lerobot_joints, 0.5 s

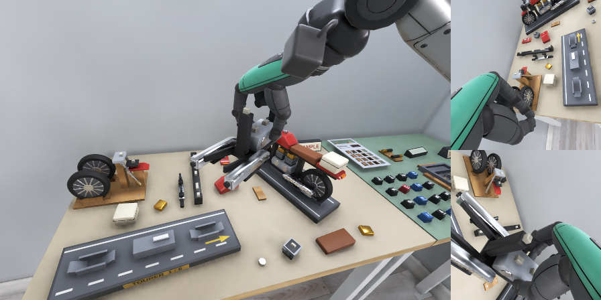R joints 110 58 -59 121 81 -91 19, 501 -168 273, 17 -23 -96, 80 60 0, 32, tips 13 22 124, 24 68 125, 5 69 125, -10 43 56, -22 42 51. L joints 111 77 -59 103 116 -91 -20, 469 300 293, -1 0 -100, -57 82 0, 0, tips 15 -39 123, 18 -50 125, 6 -44 68, -10 -41 61, -22 -41 55. Torso joints 132. Base. Camera 218 -24 425, 81 -24 -54, -24 -97 7
{"right_j1.pos": 110.1, "right_j2.pos": 57.8, "right_j3.pos": -58.7, "right_j4.pos": 121.0, "right_j5.pos": 80.6, "right_j6.pos": -90.9, "right_j7.pos": 18.8, "right_grip.pos": 33, "right_thumb_x.pos": 13.0, "right_thumb_y.pos": 21.9, "right_thumb_z.pos": 124.1, "right_index_x.pos": 23.6, "right_index_y.pos": 68.3, "right_index_z.pos": 125.2, "right_middle_x.pos": 5.0, "right_middle_y.pos": 68.6, "right_middle_z.pos": 125.3, "right_ring_x.pos": -10.0, "right_ring_y.pos": 43.2, "right_ring_z.pos": 55.6, "right_little_x.pos": -21.8, "right_little_y.pos": 41.8, "right_little_z.pos": 51.2, "left_j1.pos": 111.1, "left_j2.pos": 77.3, "left_j3.pos": -58.6, "left_j4.pos": 103.3, "left_j5.pos": 115.8, "left_j6.pos": -90.7, "left_j7.pos": -20.4, "left_grip.pos": 0, "left_thumb_x.pos": 14.6, "left_thumb_y.pos": -38.9, "left_thumb_z.pos": 123.4, "left_index_x.pos": 17.5, "left_index_y.pos": -50.4, "left_index_z.pos": 125.3, "left_middle_x.pos": 6.5, "left_middle_y.pos": -44.3, "left_middle_z.pos": 67.9, "left_ring_x.pos": -9.6, "left_ring_y.pos": -41.1, "left_ring_z.pos": 61.0, "left_little_x.pos": -21.5, "left_little_y.pos": -40.6, "left_little_z.pos": 55.2, "t1.pos": 131.6, "forward.pos": 0.0, "left.pos": 0.0, "turn_left.pos": 0.0}

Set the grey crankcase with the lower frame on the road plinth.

{"right_j1.pos": 121.5, "right_j2.pos": 31.1, "right_j3.pos": -71.1, "right_j4.pos": 114.1, "right_j5.pos": 72.7, "right_j6.pos": -102.6, "right_j7.pos": 52.1, "right_grip.pos": 17, "right_thumb_x.pos": 16.0, "right_thumb_y.pos": 60.9, "right_thumb_z.pos": 109.1, "right_index_x.pos": 21.4, "right_index_y.pos": 50.1, "right_index_z.pos": 119.4, "right_middle_x.pos": 4.9, "right_middle_y.pos": 48.6, "right_middle_z.pos": 117.2, "right_ring_x.pos": -10.1, "right_ring_y.pos": 43.5, "right_ring_z.pos": 55.3, "right_little_x.pos": -21.3, "right_little_y.pos": 41.6, "right_little_z.pos": 51.5, "left_j1.pos": 111.4, "left_j2.pos": 77.3, "left_j3.pos": -58.3, "left_j4.pos": 103.2, "left_j5.pos": 116.0, "left_j6.pos": -91.0, "left_j7.pos": -20.3, "left_grip.pos": 0, "left_thumb_x.pos": 14.6, "left_thumb_y.pos": -41.1, "left_thumb_z.pos": 122.7, "left_index_x.pos": 17.9, "left_index_y.pos": -47.0, "left_index_z.pos": 124.1, "left_middle_x.pos": 6.5, "left_middle_y.pos": -44.3, "left_middle_z.pos": 67.9, "left_ring_x.pos": -9.6, "left_ring_y.pos": -41.3, "left_ring_z.pos": 61.0, "left_little_x.pos": -21.3, "left_little_y.pos": -40.6, "left_little_z.pos": 55.2, "t1.pos": 130.0, "forward.pos": 0.3, "left.pos": 0.0, "turn_left.pos": 0.0}
